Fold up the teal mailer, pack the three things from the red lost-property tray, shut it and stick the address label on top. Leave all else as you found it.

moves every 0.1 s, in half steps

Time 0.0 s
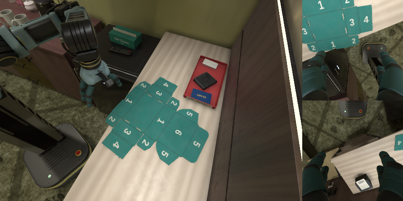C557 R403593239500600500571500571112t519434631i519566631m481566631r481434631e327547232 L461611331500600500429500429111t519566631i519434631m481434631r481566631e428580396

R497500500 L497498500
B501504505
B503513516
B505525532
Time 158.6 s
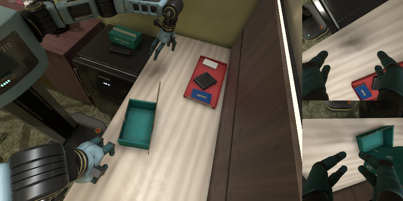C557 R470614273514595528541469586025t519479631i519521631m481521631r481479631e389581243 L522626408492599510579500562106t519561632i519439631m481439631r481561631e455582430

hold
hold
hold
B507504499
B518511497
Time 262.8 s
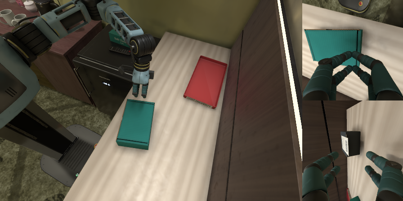C557 R444644200589538477463592510058t519463631i519537631m481537631r481463631e325593199 L496634344497597476514524596000t519505631i519492630m481493630r481506630e448577415

hold
hold
hold
hold
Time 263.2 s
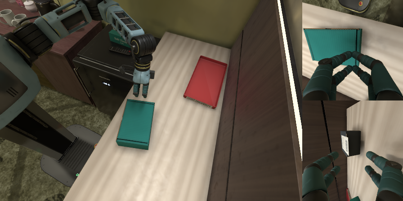C557 R444644200589539477463592510058t519463631i519537631m481537631r481463631e326593199 L496634345497597476514524596000t519505631i519492630m481493630r481506630e448577416

hold
hold
hold
hold
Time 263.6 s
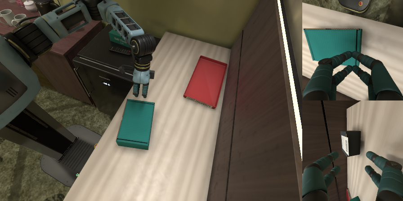C557 R444644200589539477463592510058t519463631i519537631m481537631r481463631e326593199 L496634344497597476514524596000t519505631i519492630m481493630r481506630e448577416

hold
R523504492t500512500i500488500m500488500r500512500
R550512482498500499500
R576518476t500512500i500488500m500488500r500512500
R585520474498500499500t500504499i500494499m500494499r500506499 Lr500497499
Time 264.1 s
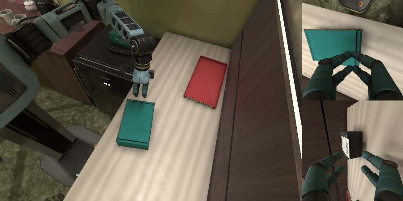C557 R450645198590538477463592510040t519473631i519528631m481528631r481472631e332596197 L496634345497597476514524596000t519505631i519492630m481493630r481506630e448577416

R581518476t500513496i500481494m500481494r500519494
R567516482t500504499i500494499m500494499r500506499
R554510487t500511497i500484495m500485495r500515495
R541508490t500496502i500506502m500506502r500494502 Lr500497498
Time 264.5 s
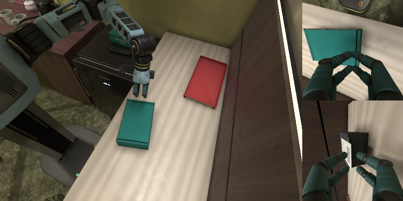C557 R464649194590538477463593509017t519482629i519515629m481515629r481485629e344599196 L496634344497597476514524596000t519505631i519492630m481493630r481506631e448577416

R536504491
R529504494i500509503m500509503r500491503
R520500497
hold
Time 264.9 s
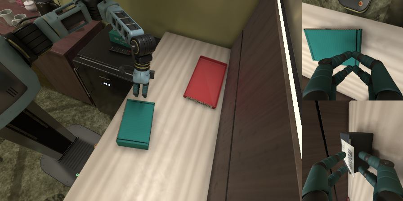C557 R470650192590538477463593509026t519478631i519521631m481521631r481479630e350600197 L496634344497597476514524596000t519505631i519492630m481493630r481506630e448577416

Lm500503499
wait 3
R497500500
Rt500505500i500495500m500496500r500504500
hold
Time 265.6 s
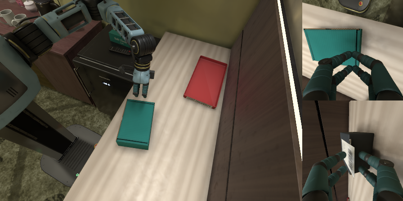C557 R471650192590538477463593509023t519480631i519520631m481520631r481480631e350600197 L496634344497597476514524596000t519505631i519492630m481493630r481506630e448577416

Rt500505500m500496500r500504500
Rt500505500i500495500m500496500r500504500
Rt500505500i500495500m500496500r500504500
Rt500505500m500496500r500504500
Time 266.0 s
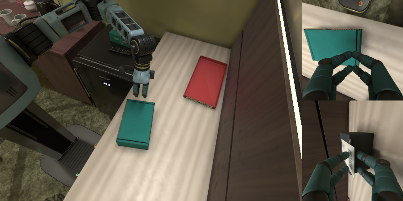C557 R470650192590538477463593509011t519487631i519514631m481516631r481484631e350600197 L496634344497597476514524596000t519505631i519492630m481493630r481506630e448577416

Rt500505500i500495500m500496500r500504500
Rt500505500i500495500m500496500r500504500
Rt500505500m500496500r500504500
Rt500505500i500495500m500496500r500504500
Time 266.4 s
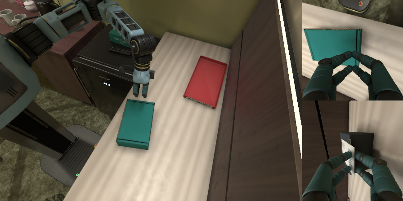C557 R471650192590538477463593509001t519492631i519509631m481511631r481489631e350600197 L496634344497597476514524596000t519505631i519492630m481493630r481506630e448577416

Rt500500499i500495500m500496500r500504500
Rt500499499m500496500r500504500
Rm500498500r500504500
Ri500499500m500501500r500499500
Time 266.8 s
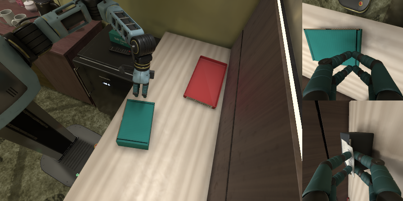C557 R470650192590538477463593509000t519490631i519507632m481508631r481492631e350600197 L496634344497597476514524596000t519505631i519492630m481493630r481506630e448577416

Rt500511495i500485492m500486493r500514493
Rt500520490i500472482m500473483r500527483
Rt500525484i500464471m500466474r500536473 Lr500496499
Rt500524485i500466473m500468476
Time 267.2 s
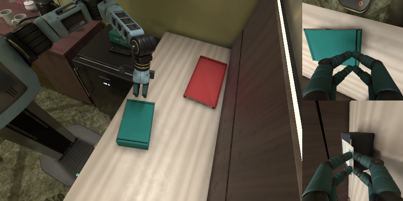C557 R471649192590537477464593509000t519494629i519504630m481505629r481494630e350600197 L496634345497597476514524596000t519505631i519492630m481493630r481506630e448577416

Rt500523486i500466473r500534475
R497502500500500500500t500522487r500533475
R497492500
R497476500
R498462499
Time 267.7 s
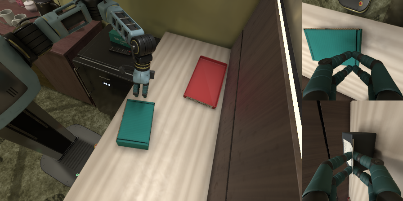C557 R471647192590537477464593509000t519494629i519504630m481504629r481494630e350600197 L496634344496597476514524596000t519505631i519492630m481493630r481506630e448577416

R500452500
R500450500
R502448501
R500448500
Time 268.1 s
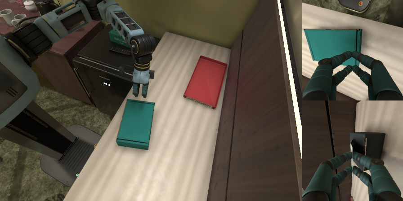C557 R471639192590537477464593509000t519494629i519504630m481504629r481494630e349596196 L496634344497597476514524596000t519505631i519492630m481493630r481506630e448577416

R497450500
R492450501
R488450503
R485452504
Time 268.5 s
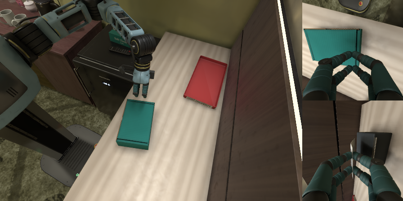C557 R470631192590538477464593509000t519494629i519504630m481504629r481494630e347592196 L496634344496597476514524596000t519505631i519492630m481493630r481506630e448577416

R484454506
R485466504
R490480503
hold
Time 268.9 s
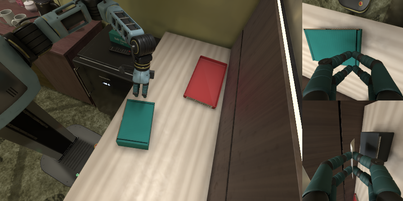C557 R468625193590538477464593509000t519494629i519504630m481504629r481494630e344589196 L496634345497597476514524596000t519505631i519492630m481493630r481506630e448577416

hold
hold
hold
R501498526500490500500
